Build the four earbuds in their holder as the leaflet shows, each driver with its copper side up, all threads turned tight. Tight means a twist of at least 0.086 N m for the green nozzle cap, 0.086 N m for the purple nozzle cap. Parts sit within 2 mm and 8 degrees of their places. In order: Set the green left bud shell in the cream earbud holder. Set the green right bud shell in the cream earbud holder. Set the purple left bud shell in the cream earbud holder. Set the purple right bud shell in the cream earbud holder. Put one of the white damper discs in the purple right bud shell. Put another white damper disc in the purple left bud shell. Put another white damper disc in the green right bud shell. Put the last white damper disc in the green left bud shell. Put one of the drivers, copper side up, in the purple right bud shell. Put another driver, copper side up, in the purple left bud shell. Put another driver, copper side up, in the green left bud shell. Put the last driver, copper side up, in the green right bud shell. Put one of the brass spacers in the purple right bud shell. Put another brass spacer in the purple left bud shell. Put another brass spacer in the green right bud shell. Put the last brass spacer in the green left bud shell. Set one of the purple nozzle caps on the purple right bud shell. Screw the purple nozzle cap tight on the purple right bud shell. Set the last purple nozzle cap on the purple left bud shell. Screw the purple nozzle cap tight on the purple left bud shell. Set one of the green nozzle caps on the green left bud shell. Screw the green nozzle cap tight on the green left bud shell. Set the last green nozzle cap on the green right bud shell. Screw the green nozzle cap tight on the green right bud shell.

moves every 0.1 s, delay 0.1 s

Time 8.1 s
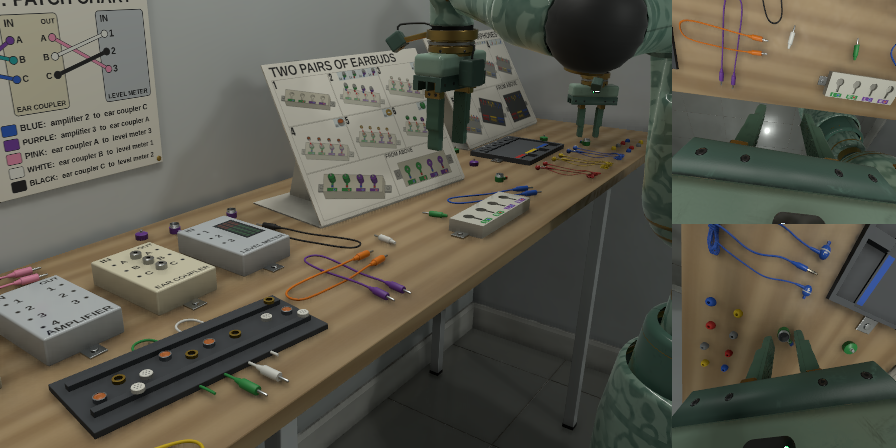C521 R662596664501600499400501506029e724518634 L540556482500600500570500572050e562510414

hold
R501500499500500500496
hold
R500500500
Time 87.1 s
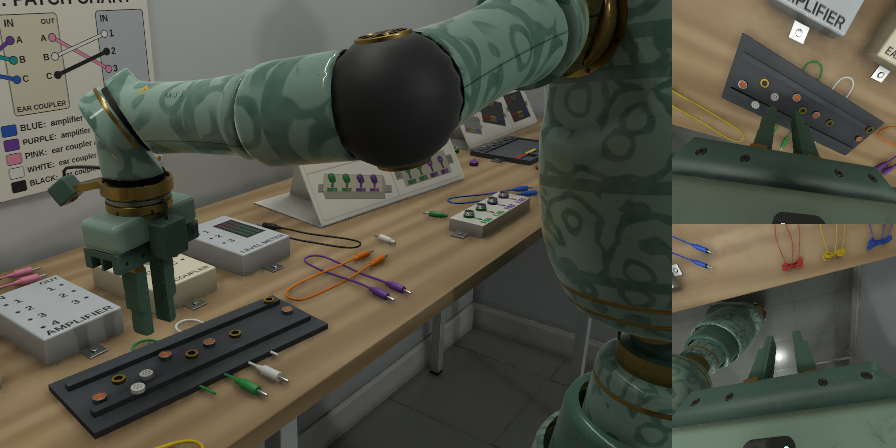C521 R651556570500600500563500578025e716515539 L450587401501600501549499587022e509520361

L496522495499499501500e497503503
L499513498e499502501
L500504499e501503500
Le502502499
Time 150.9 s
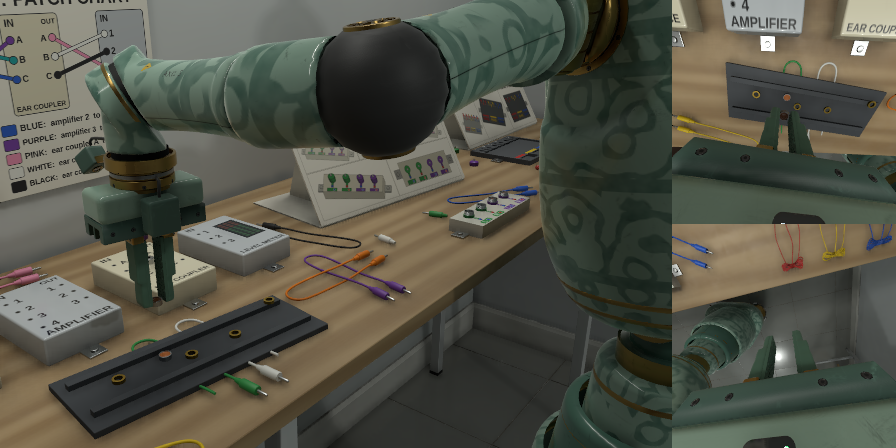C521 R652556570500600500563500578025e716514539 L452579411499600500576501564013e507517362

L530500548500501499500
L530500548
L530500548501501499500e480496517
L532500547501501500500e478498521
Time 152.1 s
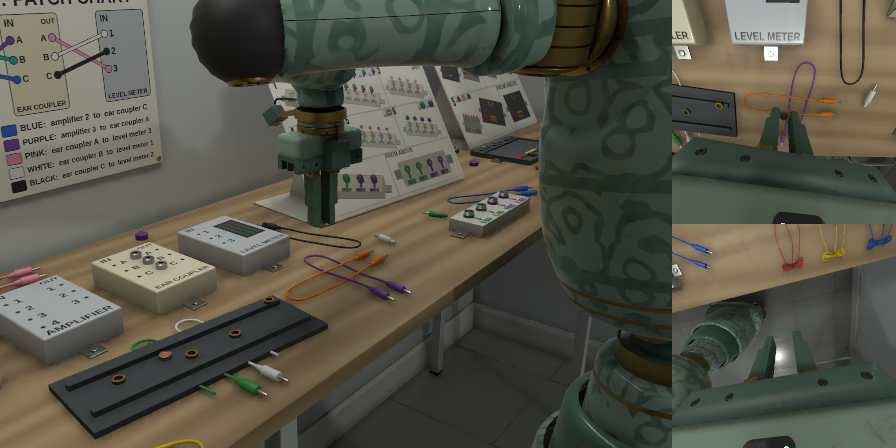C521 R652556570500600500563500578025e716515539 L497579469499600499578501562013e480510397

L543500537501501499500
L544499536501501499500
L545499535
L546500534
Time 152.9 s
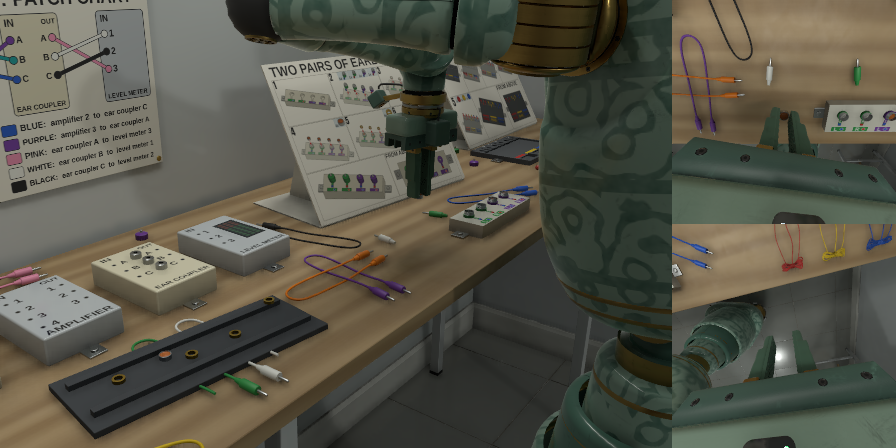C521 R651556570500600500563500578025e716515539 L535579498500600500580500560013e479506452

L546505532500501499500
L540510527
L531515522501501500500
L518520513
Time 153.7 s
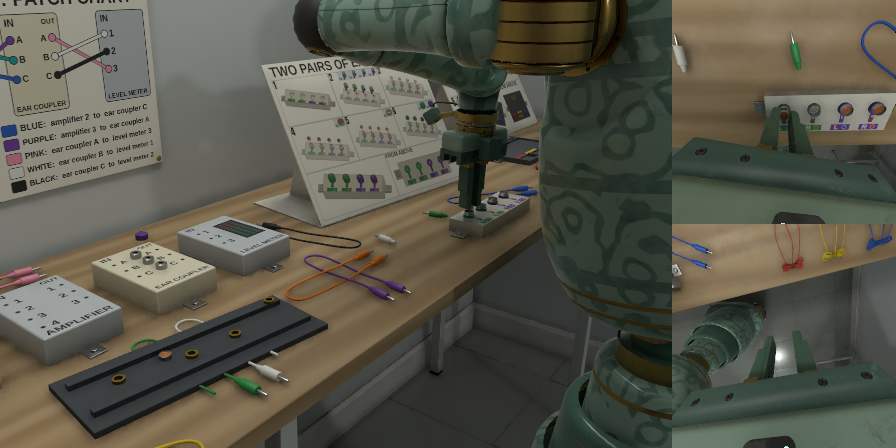C521 R652556570500600500563500578025e716515539 L557590513500600500581500559013e497512480

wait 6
L501501500
L501502500
L500503499
L500504499
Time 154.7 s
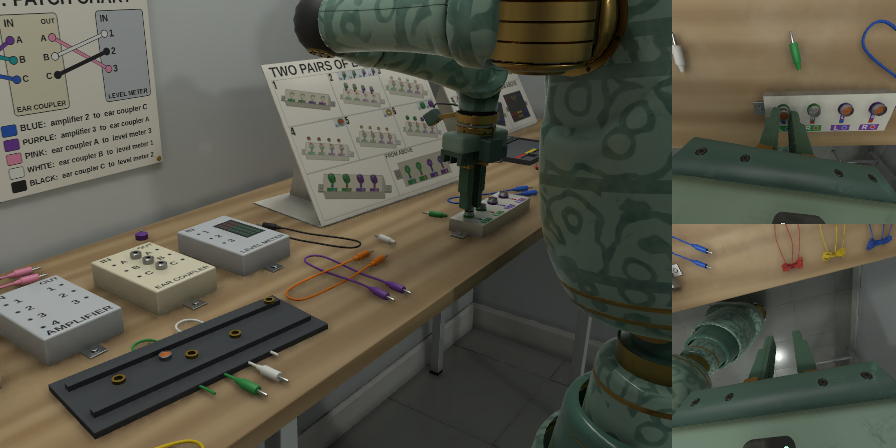C521 R652556570500600500563500578025e716515539 L557590513500600500581500559013e497513481

hold
hold
hold
hold
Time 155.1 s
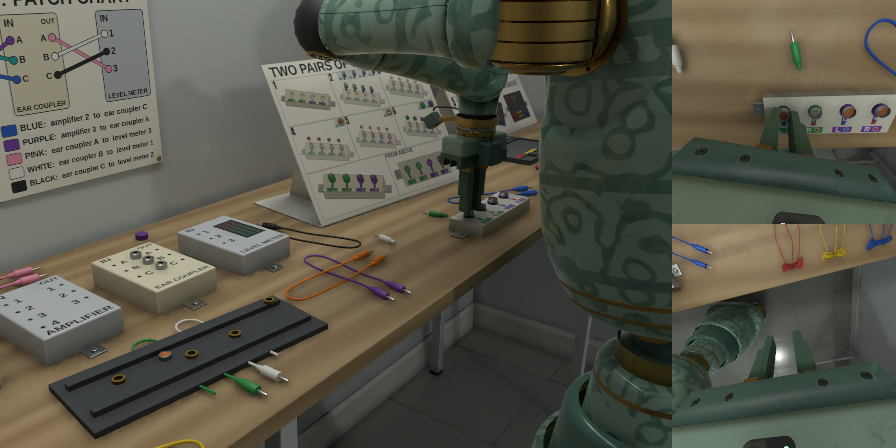C521 R652556570500600500563500578025e716515539 L557591513500600500581500559013e497514481

hold
L500500500500500500510
hold
hold
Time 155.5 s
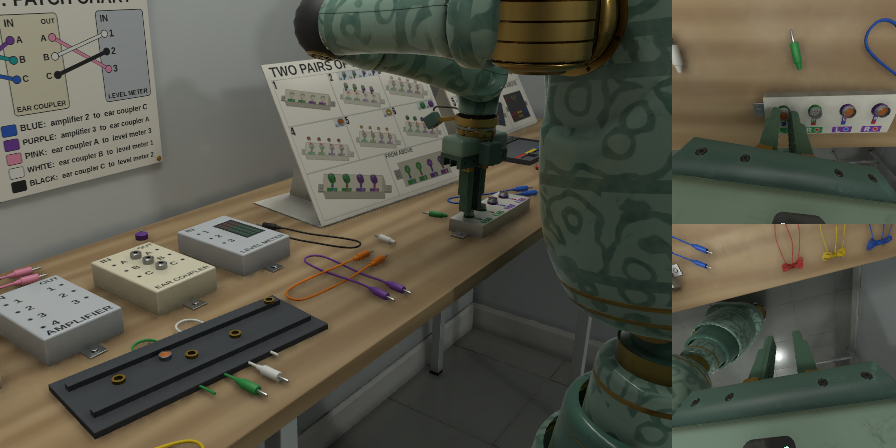C521 R652556570500600500563500578025e716515539 L557591513500600500581500559022e497514481

hold
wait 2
L498487498
L495475495500499500497
L484473487
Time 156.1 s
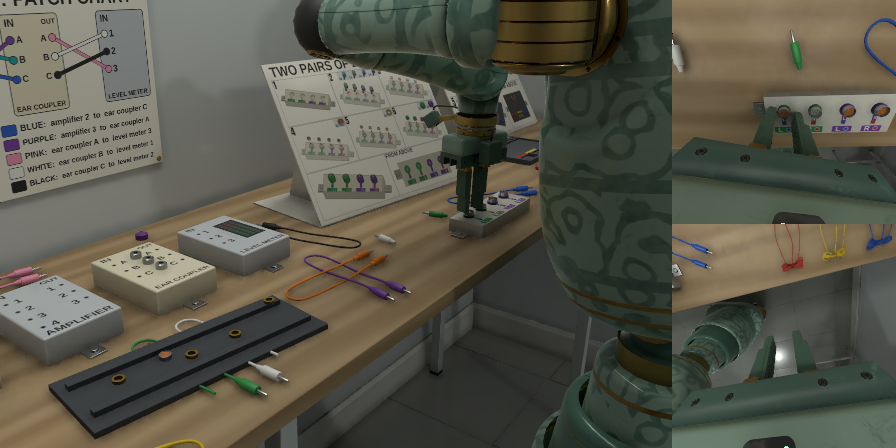C521 R652556570500600500563500578025e716515539 L557589513500600500581500559023e496512480

L473478477500499500500e475486469
L464486469500498500500
L459493465499498500500
L458497464
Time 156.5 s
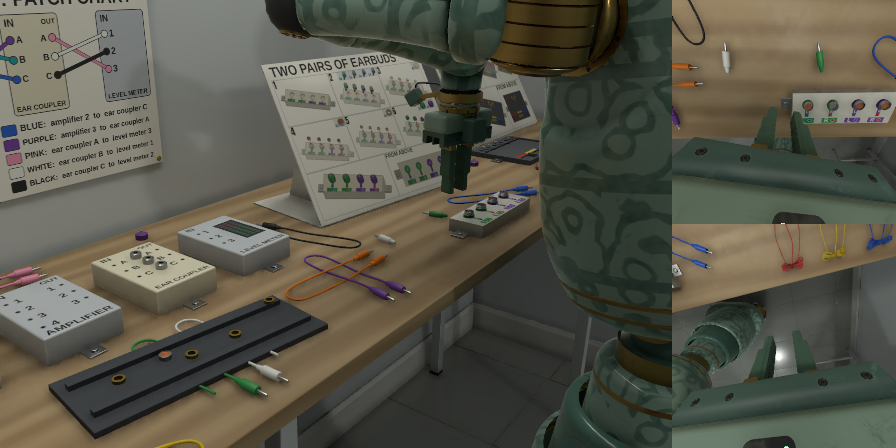C521 R652556570499600500563500578025e716515539 L546580504500600501580500561020e487505468

L458499464499498500500
L457500463
L457500463499498501500
L458501462499498501500
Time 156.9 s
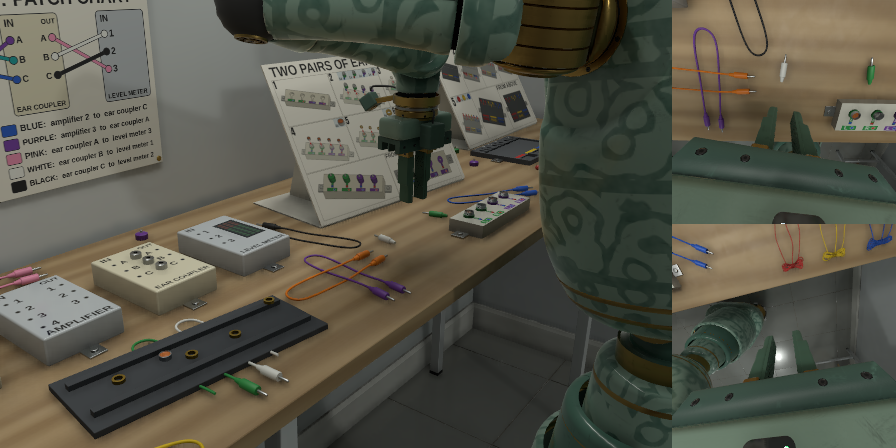C521 R652556570499600500563500578025e716515539 L528579489501600501578499562020e476505441

L458501463
L458500462499498500500
L458500461
L459501461499498501500
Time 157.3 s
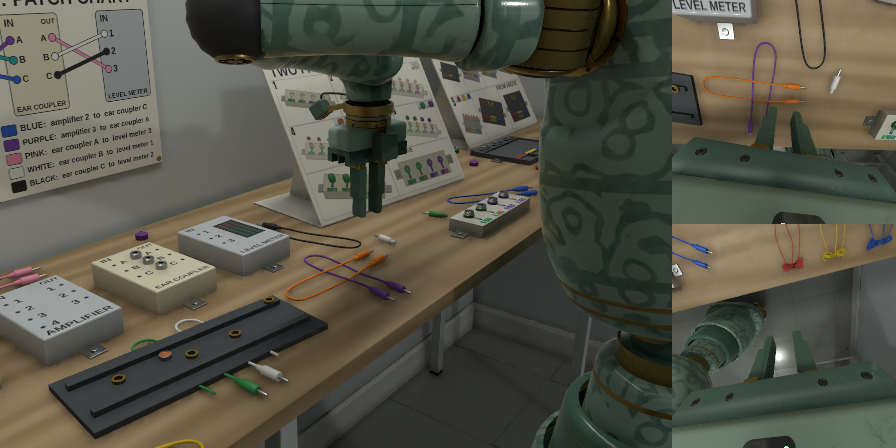C521 R652556570499600500563500578025e716515539 L509579474501600500576499565020e476508411

L460501461499498501500
L460500460
L460500459499498500500
L461501458
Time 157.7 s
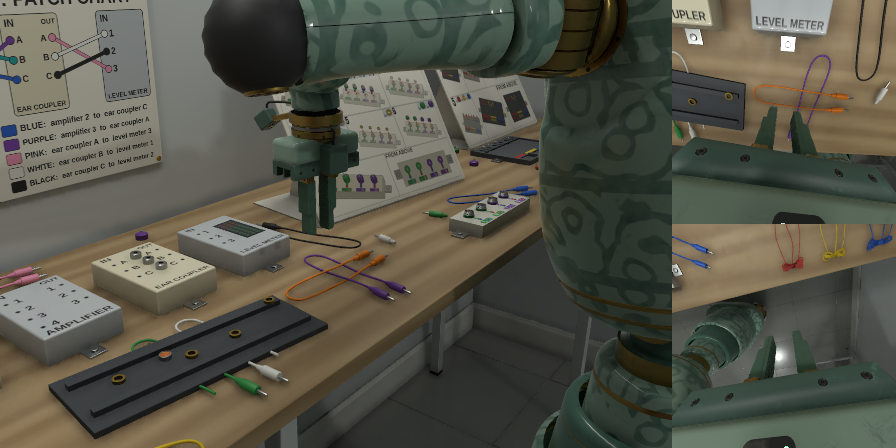C521 R652556570499600500563500578025e716515539 L491579457500600501575499566020e485511386

L463501457499498501500
L464500457499498501500e526506472
L465500456499498500500e523507477
L465500455e520507481
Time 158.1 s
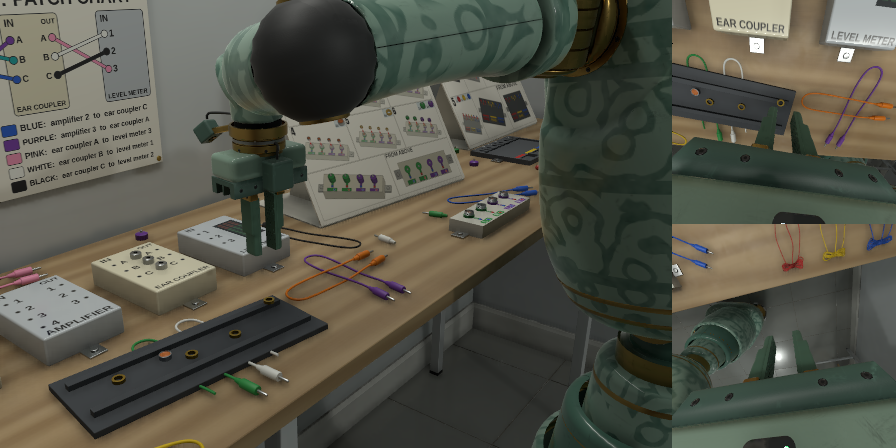C521 R652556570499600500563500578025e716515539 L475579440500600501573499569020e497514371

L466501454499498501500e518507484
L467505454e514505489
L469510456499498500500e510505492
Re499501500 L475518464e505506497
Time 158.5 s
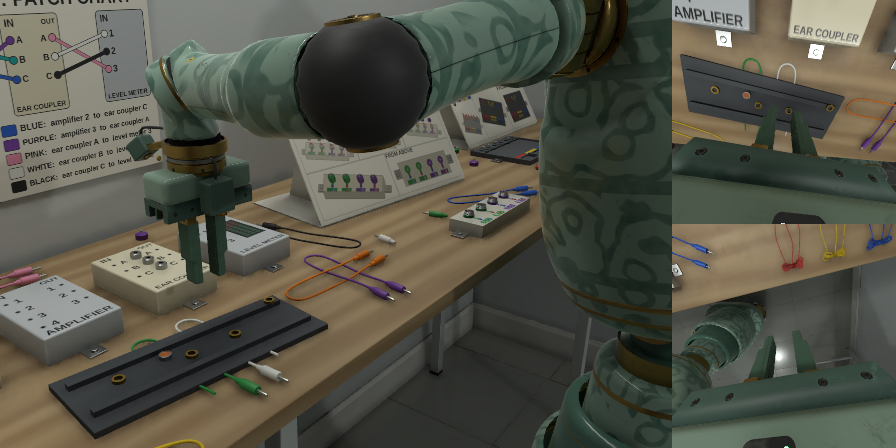C521 R652556570499600500563500578025e716515539 L460580421500600501571499570020e505517364

L482525474499499501500e502506500
L490526484499499501500e500504501
L496523493
L499514498
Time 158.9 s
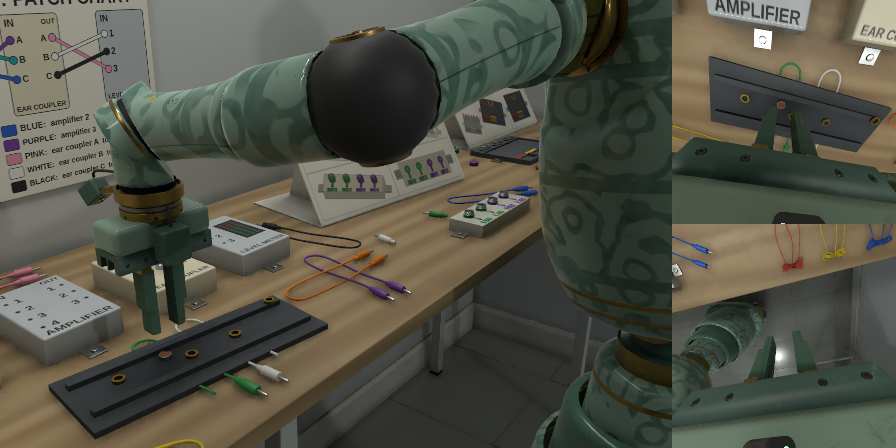C521 R652556570500600500563500578025e716515539 L451591409501600500570499572020e505519364

hold
hold
hold
hold
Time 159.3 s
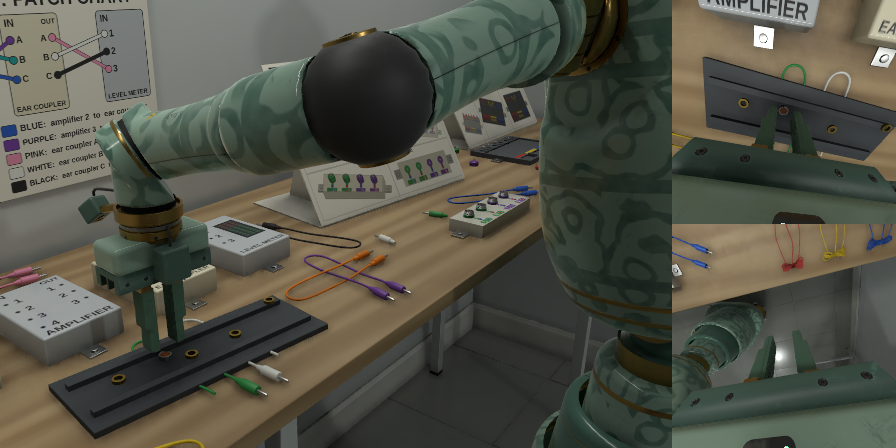C521 R652556570500600500563500578025e716515539 L451593409500600500570500572020e505519364

hold
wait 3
L500504500500500500497
L500508499500500500496
L500508499
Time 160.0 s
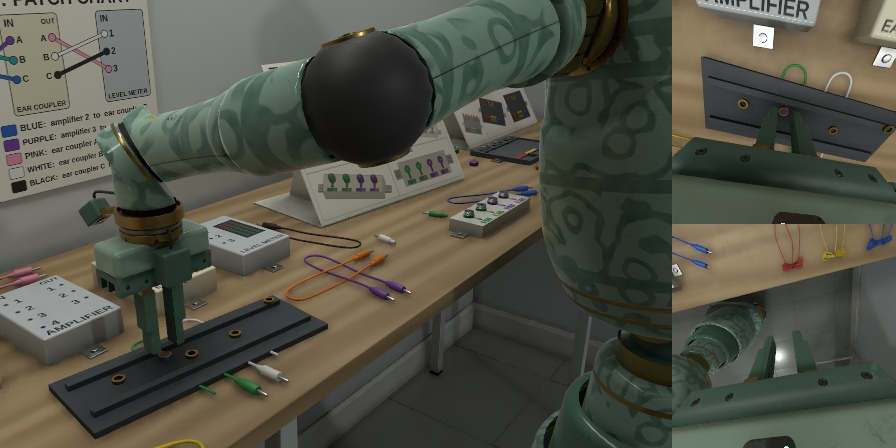C521 R652556570500600500563500578025e716515539 L451595409500600500570500572016e505519364

L500506500
L500503500
hold
hold
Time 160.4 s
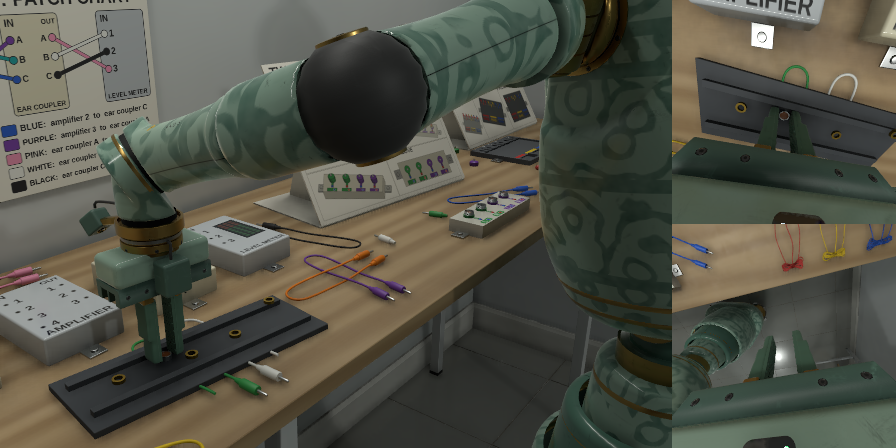C521 R652556570500600500563500578025e716515539 L451597409500600500570500572016e504519365

L500500500500500500497
L500500500500500500496
hold
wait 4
L501487500
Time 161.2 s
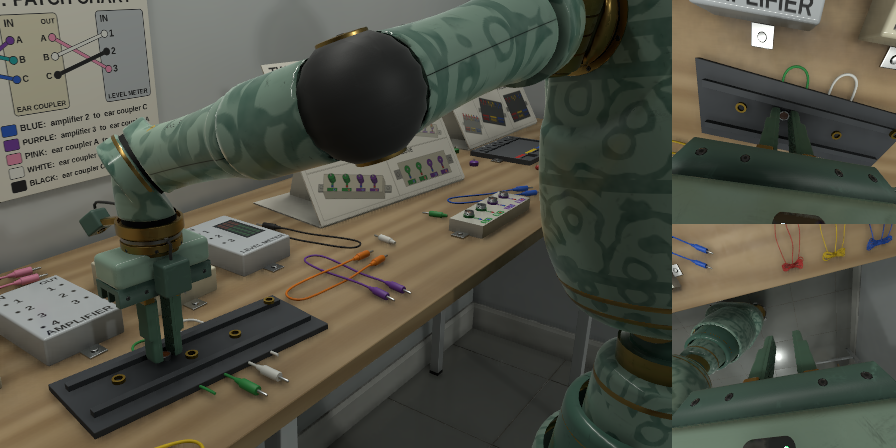C521 R652556570500600500563500578025e716515539 L451597409500600500570500572013e504519365

L502473502e506499495
L507466510500501500500e505500496
L514466520
L522474531500502500500
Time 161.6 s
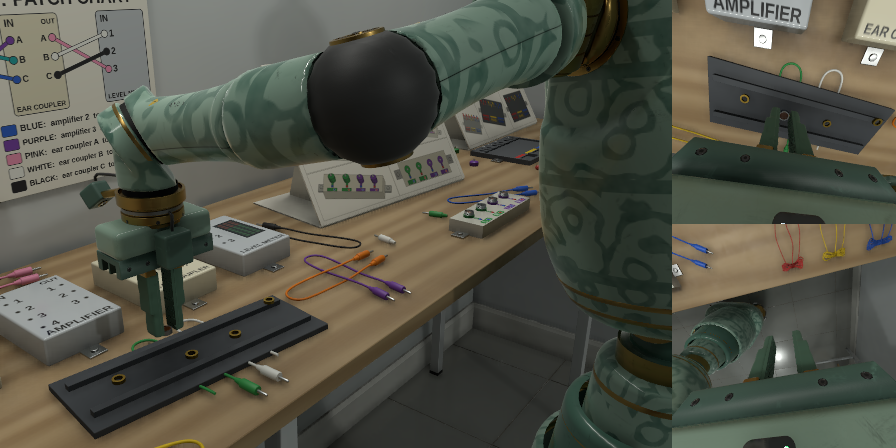C521 R652556570500600500563500578025e716515539 L453587411500600500570500571013e506519363

L529484540
L532493544500502499500e486494510
L533498545e483497514
L534499545500502500500e480496518
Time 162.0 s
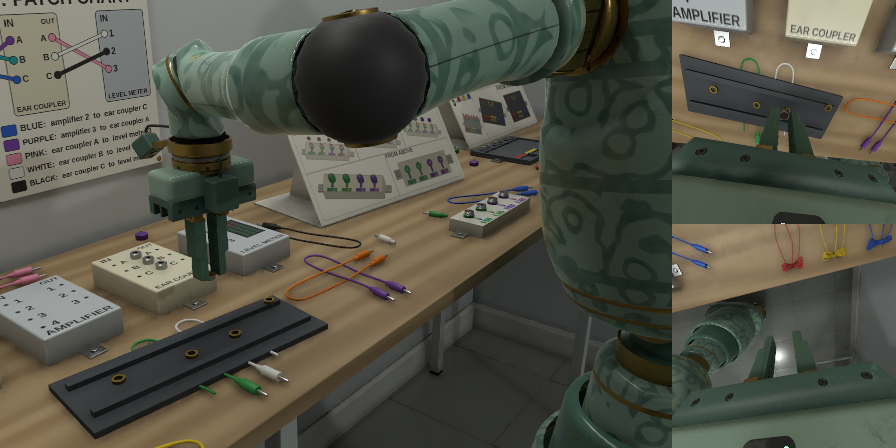C521 R652556570500600500563500578025e716515539 L464579426499600500572501570013e503516366

L535499544
L536500544501502499500
L537501543
L537500542501502499500
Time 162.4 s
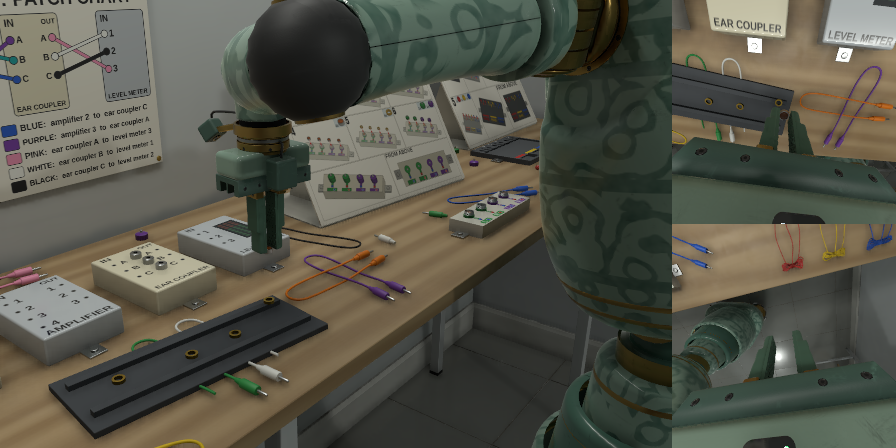C521 R652556570500600500563500578025e716515539 L480579445499600500573501568013e493513375

L538499541
L539499541500501500500
L540500541500502500500e474491556
Re501498500 L541500540e479491560
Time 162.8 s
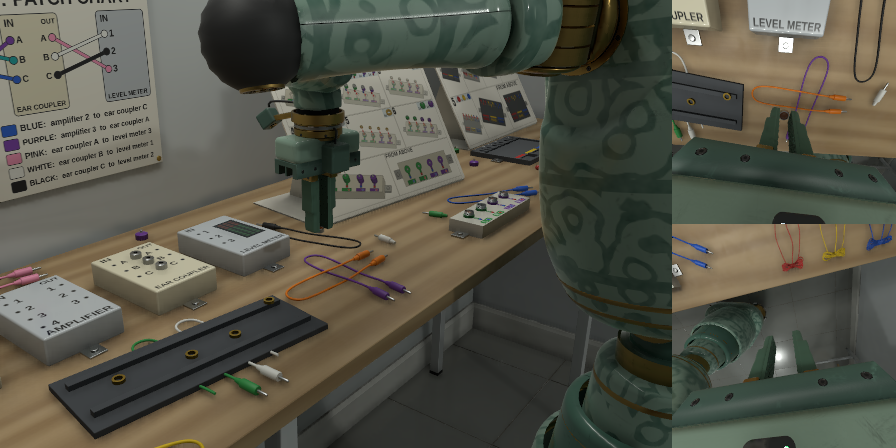C521 R652556570500600500563500578025e716515539 L496579463499600499575501566013e481510394

L541499539501502500500e485492564
L542500538
L542500538501502499500
L542500538501502499500
